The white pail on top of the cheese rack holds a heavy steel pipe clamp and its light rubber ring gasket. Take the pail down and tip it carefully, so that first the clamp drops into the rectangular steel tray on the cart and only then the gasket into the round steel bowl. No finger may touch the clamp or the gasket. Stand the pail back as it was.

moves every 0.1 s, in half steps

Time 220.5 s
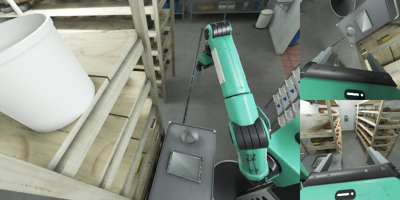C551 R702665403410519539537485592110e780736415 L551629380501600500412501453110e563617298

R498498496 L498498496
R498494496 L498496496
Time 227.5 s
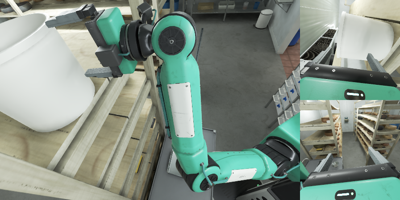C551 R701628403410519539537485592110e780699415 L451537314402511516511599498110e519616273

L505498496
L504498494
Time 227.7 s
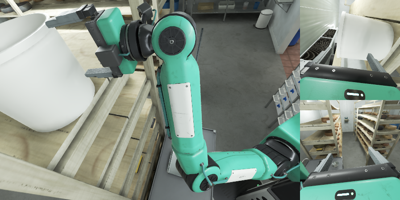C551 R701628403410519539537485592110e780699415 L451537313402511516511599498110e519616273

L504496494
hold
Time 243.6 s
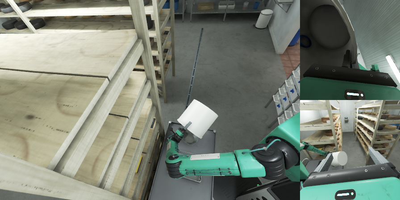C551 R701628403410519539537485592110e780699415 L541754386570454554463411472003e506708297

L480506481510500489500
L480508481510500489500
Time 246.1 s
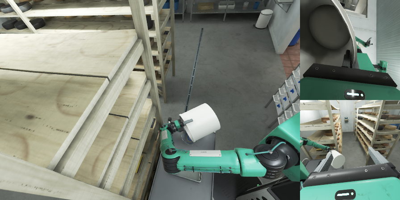C551 R701628403410519539537485592110e780699415 L544743385596488526488401497003e501689300

L520450506496520529500
L520448504497520530500
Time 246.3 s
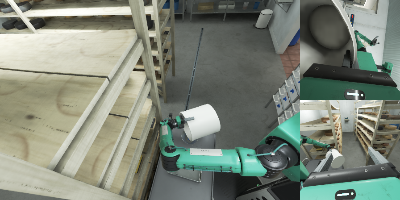C551 R701628403410519539537485592110e780699415 L546738386598500519500400500003e500683301

L516448501498520529500
L515446499499520531500
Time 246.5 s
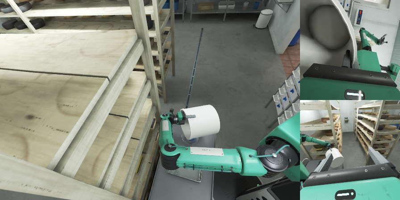C551 R701628403410519539537485592110e780699415 L548733386599513511513401502003e500677301

L513442500501520530500
L513436499501518530500e502442510
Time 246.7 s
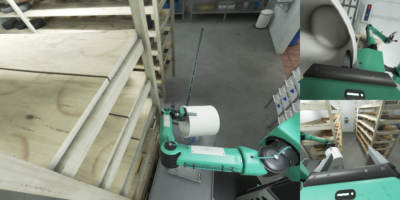C551 R701628403410519539537485592110e780699415 L549727387597526503526403501003e500671302

L511436495501518530500e505436511
L507432492504520531500
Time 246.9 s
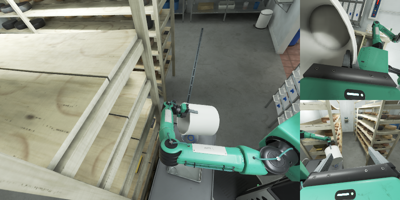C551 R701628403410519539537485592110e780699415 L550721386593537497537407499003e500664302

L505428491506520532500
L501424488506518532500
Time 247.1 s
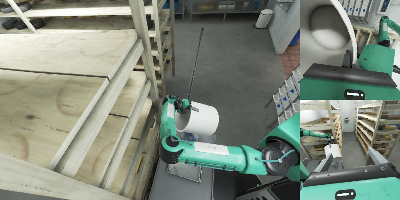C551 R701628403410519539537485592110e780699415 L550713386586549490549413495003e501658302

L499420485506516532500
L499416483506516532500
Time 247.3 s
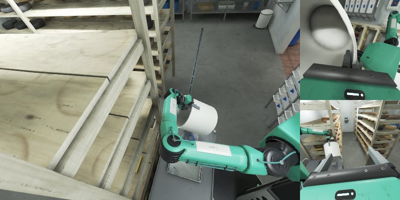C551 R701628403410519539537485592110e780699415 L550705385578560486560420490003e502652301

L497414479508518532500e514440493
L493412477511518532500e516440488
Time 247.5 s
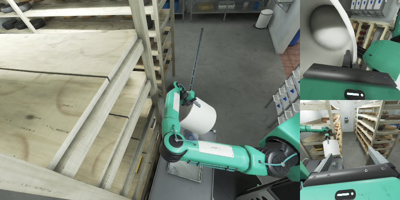C551 R701628403410519539537485592110e780699415 L550696383569570483568429484003e503645300

L493410475511516532500e517444483
L492408473513516532500e517448481
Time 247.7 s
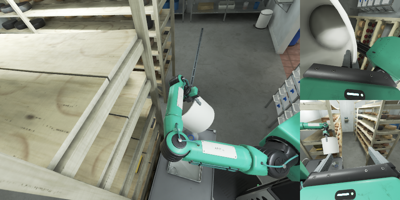C551 R701628403410519539537485592110e780699415 L549687380559579482576439477003e505639298

L491410471513516533500
L490412469513516533500
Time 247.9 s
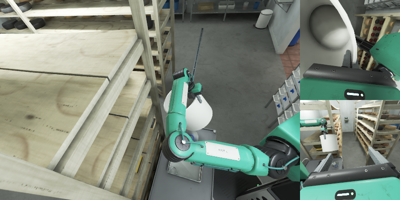C551 R701628403410519539537485592110e780699415 L548678377547587482581450470003e507634295

L492414468515516533500
L493418470517516532500e519460475
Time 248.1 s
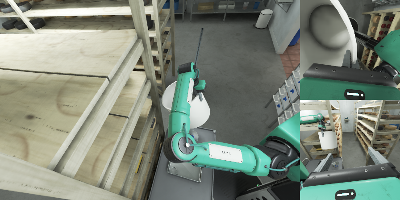C551 R701628403410519539537485592110e780699415 L547668374535593484585462463003e509629293

L494422469517516532500e521460475
L494424469517516532500e519464475
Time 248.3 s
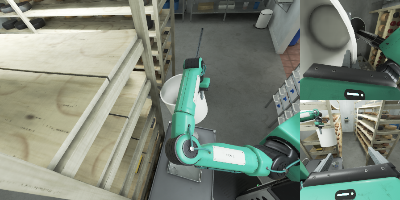C551 R701628403410519539537485592110e780699415 L546660371523597488586475456003e511625289

L495424471520514533500e519470474
L495424471520514533500e518474472
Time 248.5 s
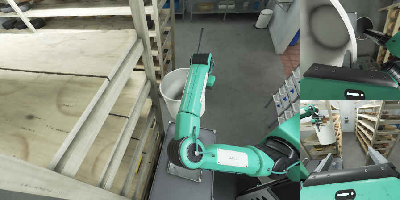C551 R701628403410519539537485592110e780699415 L545652369510599494586489450003e513622286

L495426471519516531500e517476470
L494424472521514530500
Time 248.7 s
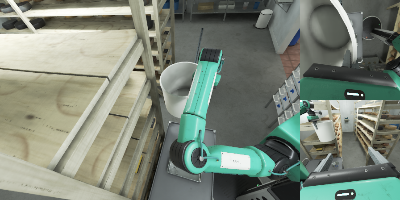C551 R701628403410519539537485592110e780699415 L545645366498600501583502445003e515619283

L493424470523514531500
L493424470523514531500
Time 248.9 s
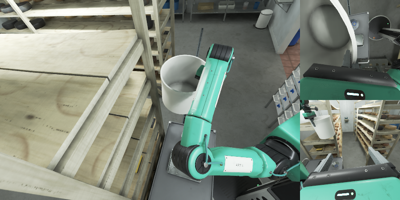C551 R701628403410519539537485592110e780699415 L544637363487599509579516441003e516618279

L493422470525512530500e514488465
L490422469525512530500e513490463
